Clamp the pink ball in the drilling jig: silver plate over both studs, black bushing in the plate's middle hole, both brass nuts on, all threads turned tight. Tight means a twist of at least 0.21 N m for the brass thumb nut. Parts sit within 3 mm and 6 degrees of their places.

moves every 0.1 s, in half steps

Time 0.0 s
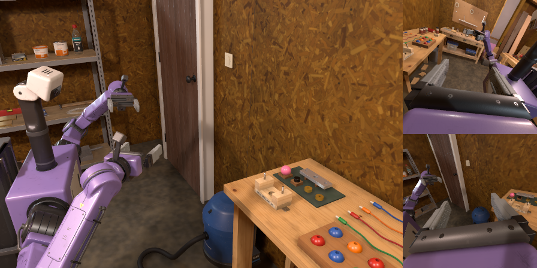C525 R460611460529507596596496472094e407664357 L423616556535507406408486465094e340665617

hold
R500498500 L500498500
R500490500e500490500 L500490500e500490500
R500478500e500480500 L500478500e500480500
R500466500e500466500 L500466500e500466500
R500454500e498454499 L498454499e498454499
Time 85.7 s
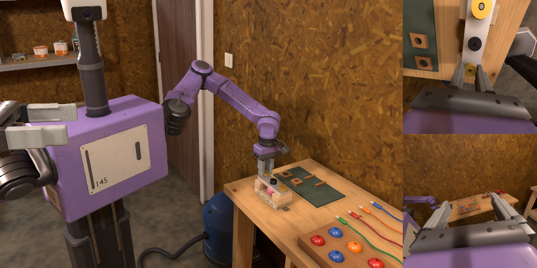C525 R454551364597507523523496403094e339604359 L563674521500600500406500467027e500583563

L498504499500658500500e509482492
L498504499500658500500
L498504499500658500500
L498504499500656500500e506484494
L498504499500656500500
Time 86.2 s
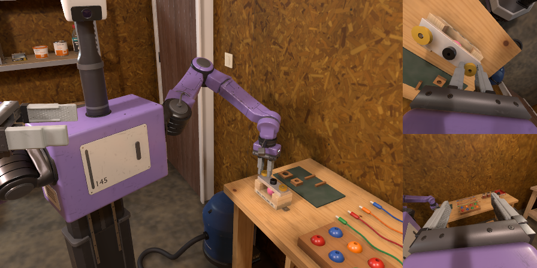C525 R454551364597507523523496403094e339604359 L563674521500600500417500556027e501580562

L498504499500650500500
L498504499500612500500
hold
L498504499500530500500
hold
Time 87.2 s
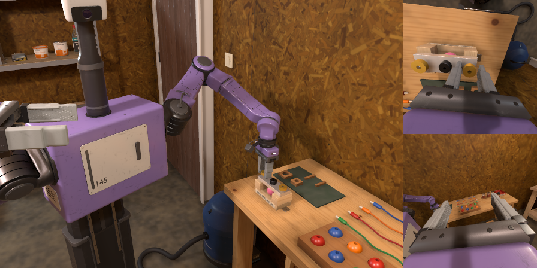C525 R454551364597507523523496403094e339604359 L563675521499600500458500591037e501579561

L500500500501378498500e497508503
L500498500500360500500
L500498500500350500500
L500500500500346500500e494512506
L500500500500344500500
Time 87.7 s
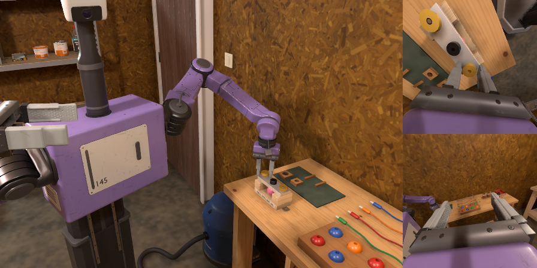C525 R454551364597507523523496403094e339604359 L563675521500600500402500520037e500581562

L500500500500344500500
L500500500500344500500e494514506
L500500500500344500500
L500500500500344500500
L500500500500344500500e494516506
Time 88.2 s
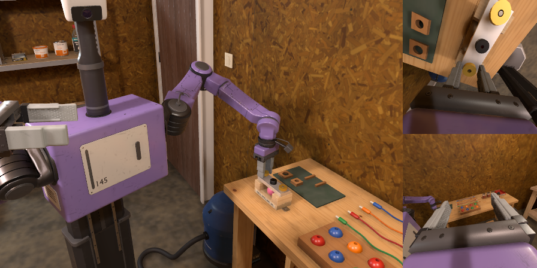C525 R454551364597507523523496403094e339604359 L563675521500600500433499426037e499584563

L500500500500344500500
L500500500500344500500
L500500500500344500500e494518505
L500500500500344500500
L500500500500344500500
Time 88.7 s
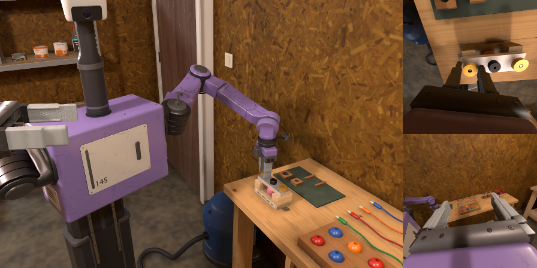C525 R454551364597507523523496403094e339604359 L563675521500600499530499405037e498588565

L500500500500344500500
L500500500500344500500e494520505
L500500500500344500500
L500500500500344500500
L500500500500344500500
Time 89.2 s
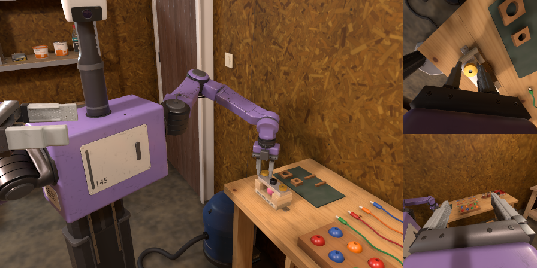C525 R454551364597507523523496403094e339604359 L563675521501600500597499478037e496593566

L500500500500344500500e494526505
L500500500500344500500
L500500500500352500500
L500500500500390500500
L500500500500434500500
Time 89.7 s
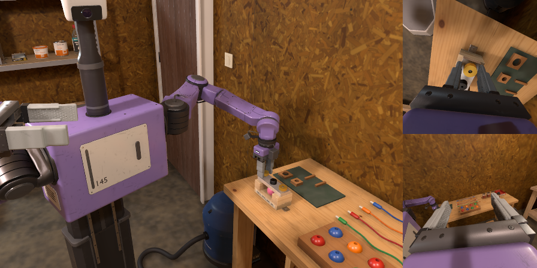C525 R454551364597507523523496403094e339604359 L563675521500600501576499565037e495598567

hold
hold
hold
hold
L500500500500526500463
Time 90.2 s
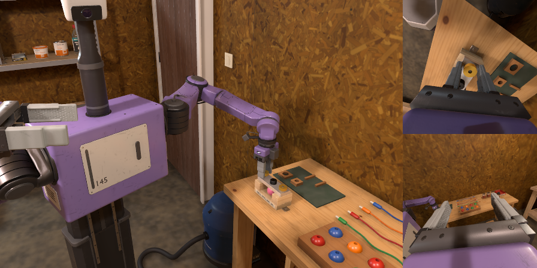C525 R454551364597507523523496403094e339604359 L563675521500600501571499571037e495599567

L500500500500554500500e503484499
L500500500500592500500
L499500497500622500500
L499500497500642500500e508468494
L499500497499652502500
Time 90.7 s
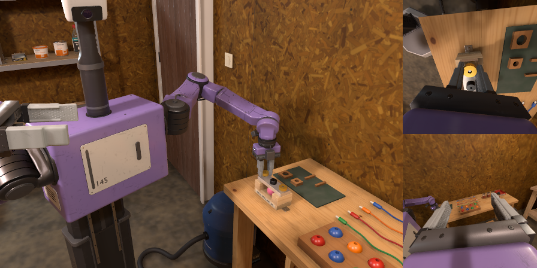C525 R454551364597507523523496403094e339604359 L563675521501600500598499520029e496595566

L499500497500654500500
L499500497500656500500
L497500497500656500500e508474494
L496500499502656501500
L496500499502656501500
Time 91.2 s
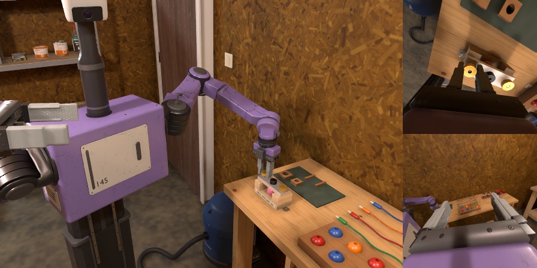C525 R454551364597507523523496403094e339604359 L563675521501600500560499420029e497590565

L496500499502656501500
L496500499500656500500e509476492
L496500499500656500500
L496500499502656501500
L496500499502656501500
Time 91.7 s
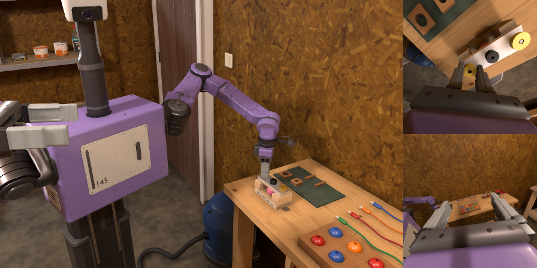C525 R454551364597507523523496403094e339604359 L563675521500600499461500408029e499586564

L496500499502656501500e509478492
L496500501502656501500
L496500501502656501500
L496500501502656501500e506482494
L497500501500656500500
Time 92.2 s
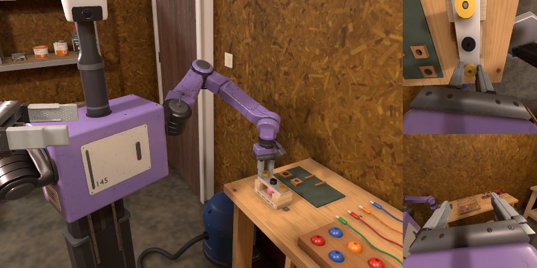C525 R455551364597507523523496403094e339604359 L563675521500600500403500477029e500583563

L497500501500656500500e507480492
L497500501500656500500
L497500501502656501500
L497500501502656501500e506484494
L497500501500650500500
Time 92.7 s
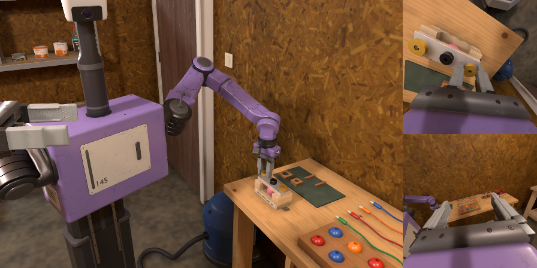C525 R454551364597507523523496403094e339604359 L563675521500600500431500572029e501580562

L497500501500610500500
L498500499500566500500
hold
hold
hold
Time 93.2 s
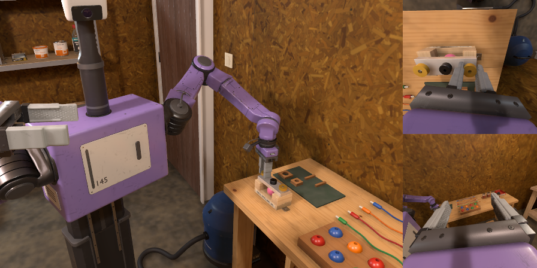C525 R454551364597507523523496403094e339604359 L563675521500600500473500596029e501579561

hold
L498500499500488500510
L498500499500472500508
L500500500500432500500e500502500
L502498501500396500500
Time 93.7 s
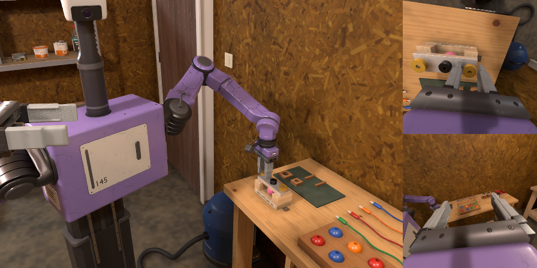C525 R454551364597507523523496403094e339604359 L562675521500600500461500592037e501579561

L502500501500368500500
L500500500500354500500e496512505
L500500500500350500500
L500498500500346500500
L500498500500346500500e494514506
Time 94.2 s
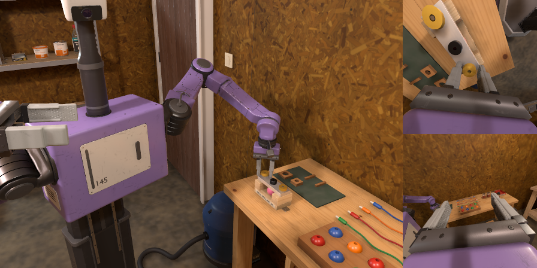C525 R454551364597507523523496403094e339604359 L563675521500600500401500513037e501581562

L500500500500346500500
L500500500500346500500
L500500500500346500500e494516506
L500500500500346500500
L500500500500346500500e494514505
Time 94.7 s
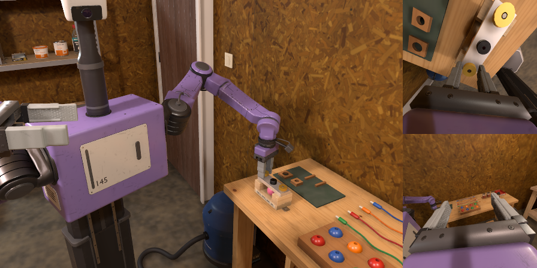C525 R454551364597507523523496403094e339604359 L563675521499600500430499429037e499585563

L500500500500346500500
L500498500500346500500
L500498500500346500500e492516506
L500500500500348500500
L500500500500348500500
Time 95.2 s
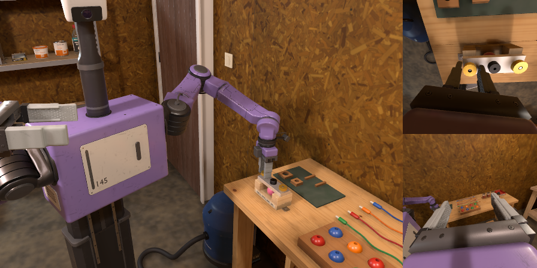C525 R454551364597507523523496403094e339604359 L563675521500600500534500406037e498588565

L500500500500346500500
L500500500500346500500e494520505
L500500500500346500500
L500500500500346500500
L500500500500346500500
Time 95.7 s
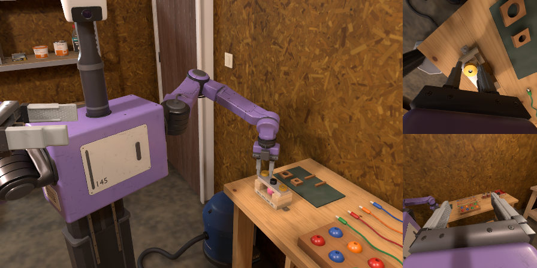C525 R454551364597507523523496403094e339604359 L563675521501600500598499480037e497593566

L500498500500346500500e494524505
L500500500500346500500
L500498500500346500500
L500500500500354500500
L500500500500392500500e495516503
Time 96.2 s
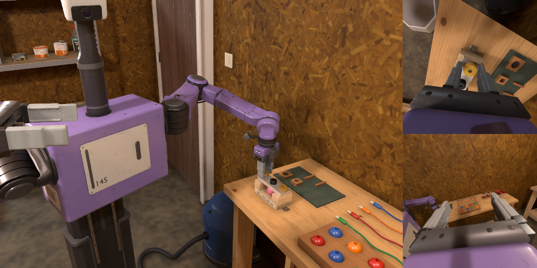C525 R454551364597507523523496403094e339604359 L563675521500600500569499572037e495598567

hold
L500500500500472500500
hold
hold
hold
hold
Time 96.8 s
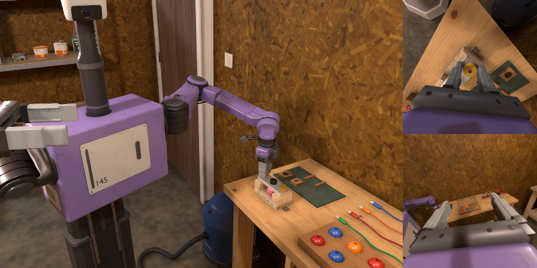C525 R454551364597507523523496403094e339604359 L563675521500600501554499584037e495599567

L500500500500512500463
L500500500500528500500
L500500500500566500500
L498500499500604500500
L498500499500632500500
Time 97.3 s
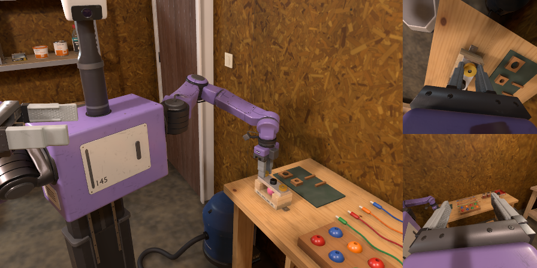C525 R454551364597507523523496403094e339604359 L563675521501600500575499566029e495598567

L498500499500646500500e508470494
L498500499500652500500
L498500499500654500500
L499500497502654501500
L499500497502654501500e510472495
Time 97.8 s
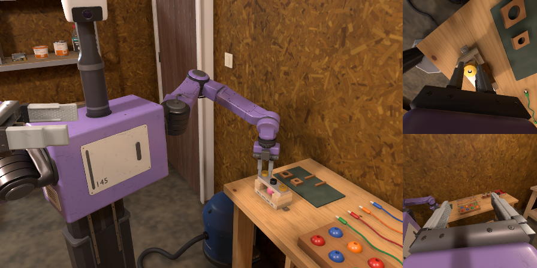C525 R454551364597507523523496403094e339604359 L563675521501600500593499464029e496593566

L498500499502654501500
L496500499500654500500
L496500499500654500500e506476494
L496500499500654500500
L496500499502654501500
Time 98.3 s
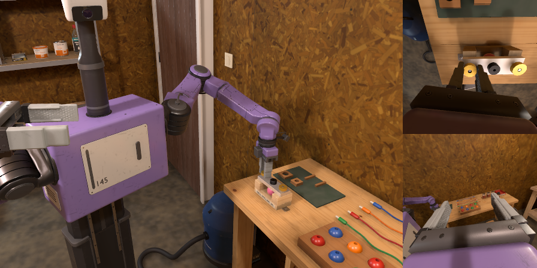C525 R455551364597507523523496403094e339604359 L563675521500600499517499402029e498588565

L496500499502654501500e509476492
L496500499502654501500
L496500499502654501500
L496500499500654500500e509480492
L496500499500654500500
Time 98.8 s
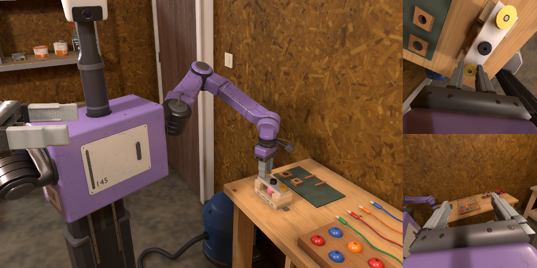C525 R454551364597507523523496403094e339604359 L563675521500600500425500434029e499584563

L496500501500654500500
L497500501502654501500
L497500501502654501500e506484494
L497500501502654501500
L497500501500654500500e507480492
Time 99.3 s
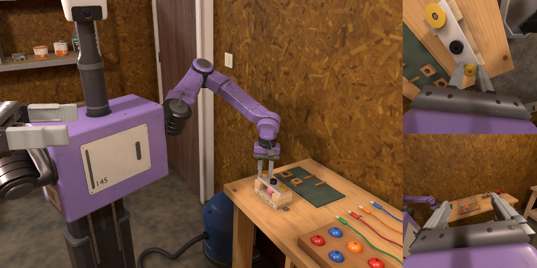C525 R454551364597507523523496403094e339604359 L563675521500600500405500530029e501581562

L497500501500654500500
L497500501500654500500
L498500499500646500500e504484493
L498500499500608500500
hold
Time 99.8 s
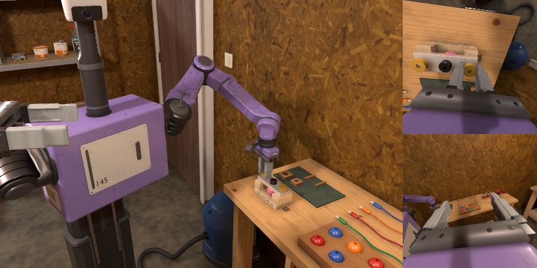C525 R454551364597507523523496403094e339604359 L563675521500600500466500594029e502578561

L498500499500528500500
hold
hold
hold
hold
L498500499500488500510
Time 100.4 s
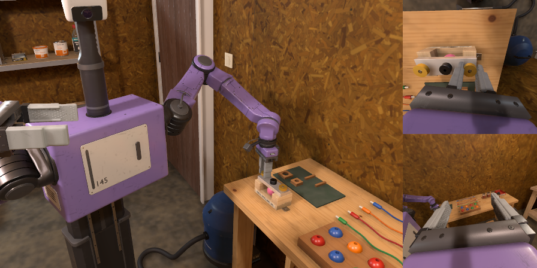C525 R454551364597507523523496403094e339604359 L563675521500600500473500596029e502578561

L498500499500470500508
L498500499500432500500
L500500500500396500500e496510505
L502500501500370500500
L502500501500356500500e496510505
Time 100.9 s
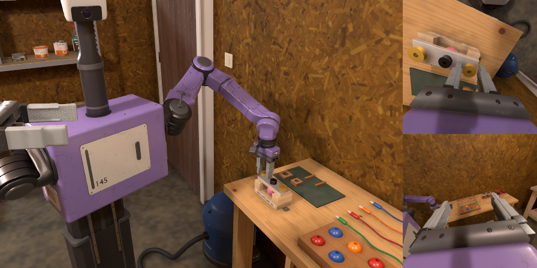C525 R454551364597507523523496403094e339604359 L562675521500600500433500575037e501579561

L500500500500350500500
L500500500500348500500
L500498500500348500500e494514506
L500500500500348500500
L500500500500348500500
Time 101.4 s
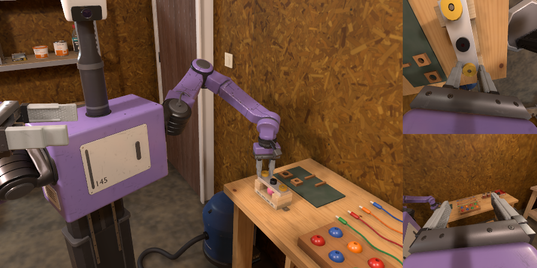C525 R454551364597507523523496403094e339604359 L563675521500600500400500494037e500582563

L500500500500348500500e494512505
L500500500500348500500
L500500500500348500500
L500500500500348500500
L500500500500348500500e494518506
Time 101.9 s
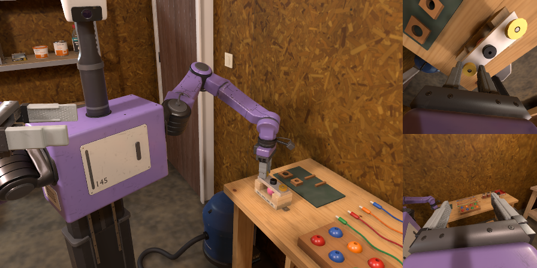C525 R454551364597507523523496403094e339604359 L563675521500600499461499408037e499586564

L500500500500348500500
L500500500500348500500
L500500500500348500500e494518505
L500500500500348500500
L500500500500348500500
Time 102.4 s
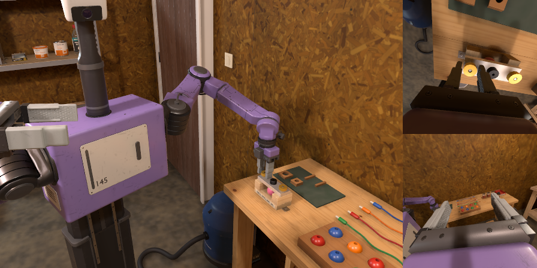C525 R454551364597507523523496403094e339604359 L563675521500600500558499418037e498589565

L500498500500348500500e494522505
L500500500500348500500
L500500500500348500500
L500500500500348500500e494526505
L500500500500346500500
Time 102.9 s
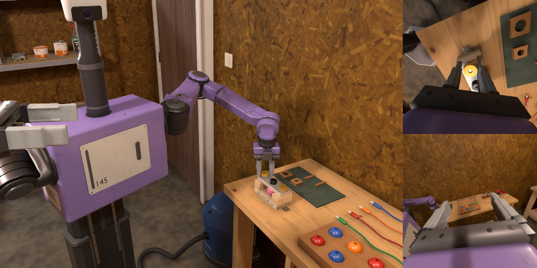C525 R454551364597507523523496403094e339604359 L563675521500600500600500506037e496594566

L500500500500346500500e495524503
L500500500500354500500
L500500500500394500500
L500498500500438500500
hold
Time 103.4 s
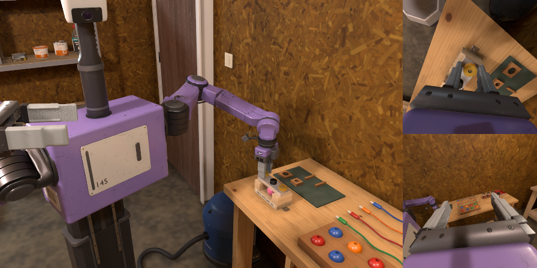C525 R454551364597507523523496403094e339604358 L563675521500600501562499578037e495599567

hold
hold
hold
L500500500500510500463
L500500500500528500500
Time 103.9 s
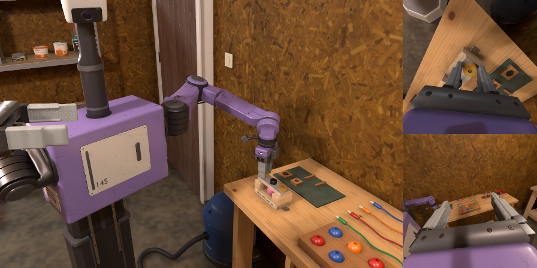C525 R454551364597507523523496403094e339604358 L563675521500600501559499580036e495599567

L500500500500566500500
L498500499500602500500e505476497
L498502499500630500500
L499502497500644500500
L499502497500650500500
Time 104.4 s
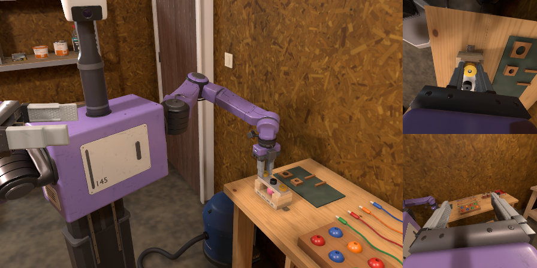C525 R454551364597507523523496403094e339604359 L563675521501600500592499539029e496595566

L499502497500652500500e508470494
L499502497502652501500
L498502499502654501500
L496502499502654501500
L496502499500654500500e509474492
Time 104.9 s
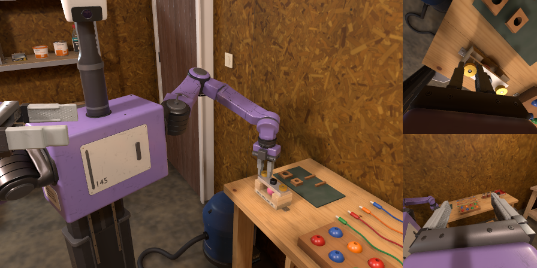C525 R454551364597507523523496403094e339604359 L563675521501600500576500435029e497590565

L498502499499652502500
L498500499500652500500
L500500500500652500500
L500500500500652500500e506480494
L500500500500652500500
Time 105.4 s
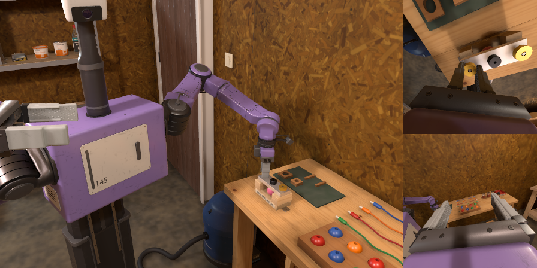C525 R454551364597507523523496403094e339604359 L563675521500600500484500401027e499586564

L500500500500652500500
L498500499500652500500e509480492
L499500497500654500500
L499500497500654500500
L499500497500654500500e509482492
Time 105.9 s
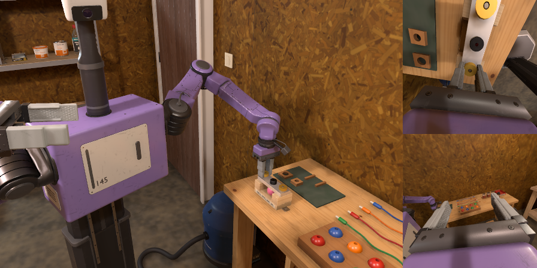C525 R454551365597507523523496403094e339604359 L563675521500600500408500461027e500583563

L499500497500652500500
L499500497500652500500
L497500497500652500500e507484492
L497500497500652500500
L496500499500652500500
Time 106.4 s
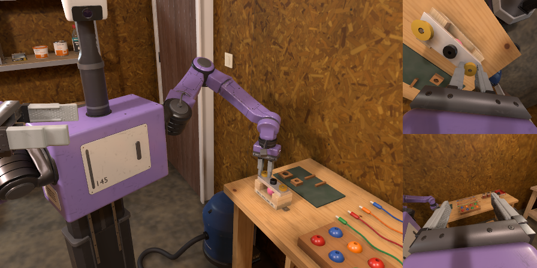C525 R454551364597507523523496403094e339604359 L563675521500600500418500558027e501580561

L496500499500646500500e504486493
L496500499500608500500
L496500499500564500500
hold
hold
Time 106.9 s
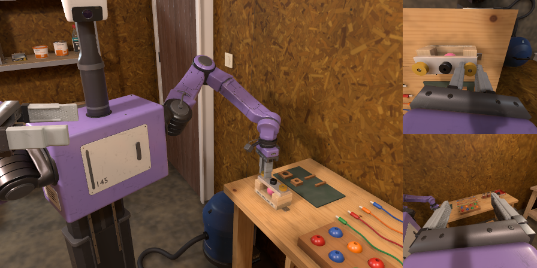C525 R454551364597507523523496403094e339604359 L563675521500600500472500596027e502578561

hold
hold
L496500499500476500510
L496500499500450500500
L498500499500410500500
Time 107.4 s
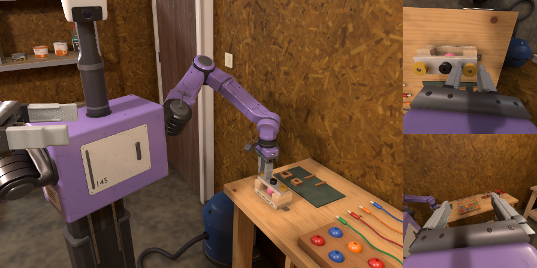C525 R454551364597507523523496403094e339604359 L563675521500600500468500595037e502578561

L500500500500380500500e496508505
L500500500500358500500
L500500500500350500500
L500500500500346500500e496512505
L500500500500344500500
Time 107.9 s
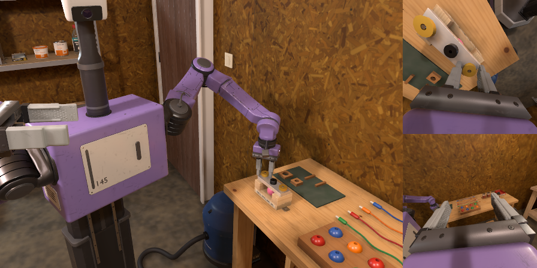C525 R454551364597507523523496403094e339604359 L563675521500600500405500532037e501581562

L500500500500344500500
L500500500500344500500e494514506
L500500500500344500500
L500500500500344500500
L500500500500344500500e494514505
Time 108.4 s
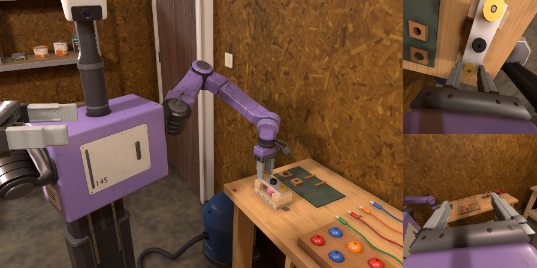C525 R454551364597507523523496403094e339604359 L563675521500600500425500434037e500584563

L500500500500344500500
L500500500500344500500
L500500500500344500500
L500500500500344500500e494520506
L500500500500344500500
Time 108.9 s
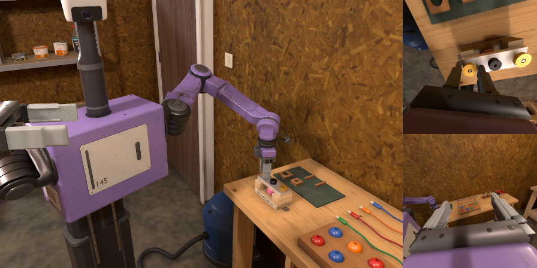C525 R454551364597507523523496403094e339604359 L563675521500600499519499402037e498588564

L500500500500344500500
L500500500500344500500e494520505
L500500500500344500500
L500500500500344500500
L500500500500344500500
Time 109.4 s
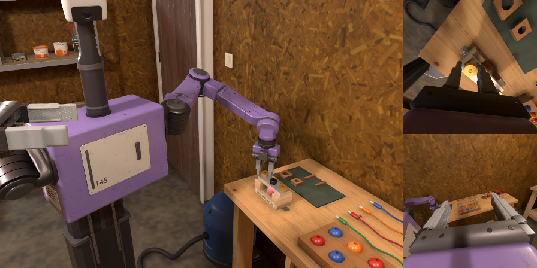C525 R454551364597507523523496403094e339604359 L563675521501600500594499466037e497592566

L500500500500352500500e494522505
L500500500500390500500
hold
L500500500500472500500
hold
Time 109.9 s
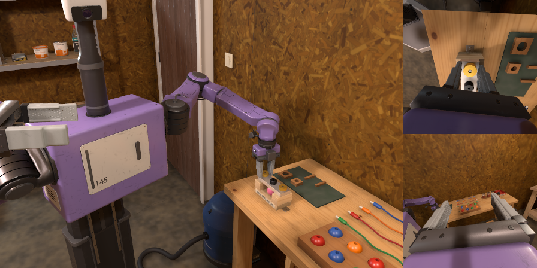C525 R454551364597507523523496403094e339604359 L563675521501600500594499533037e496595566

hold
hold
L500500500500510500463
L500500500500528500500
L500500500500564500500
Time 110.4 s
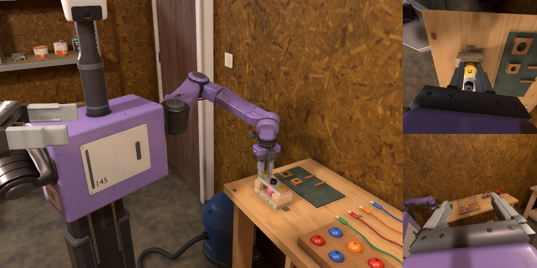C525 R454551364597507523523496403094e339604359 L563675521501600500595499532027e496595566

L498500499500600500500
L498500499500626500500e506476495
L498500499500640500500
L498500499500646500500
L498500499502648501500
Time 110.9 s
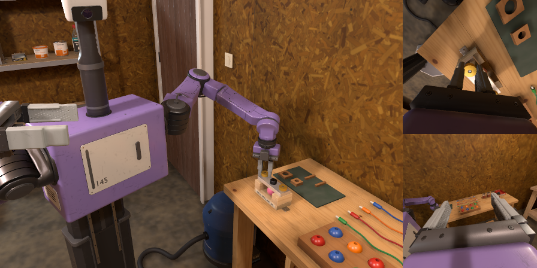C525 R454551364597507523523496403094e339604359 L563675521501600500589499455027e497591565

L496500499502648501500e508476494
L496500499502648501500
L496500499500648500500
L496500499500648500500e509476492
L496500499500648500500
